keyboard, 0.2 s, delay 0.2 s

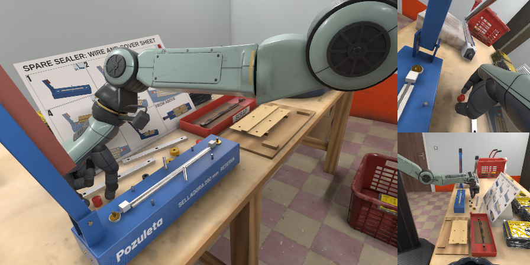R -238 330 370, 0 100 0, -91 0 -41, 15, tips 19 32 149, 21 80 150, 8 52 90, -14 48 79. Base. Camera 352, -4 48 88, 100 9 0

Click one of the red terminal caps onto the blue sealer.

> x6 thumb 0 5 0 index 0 -4 0
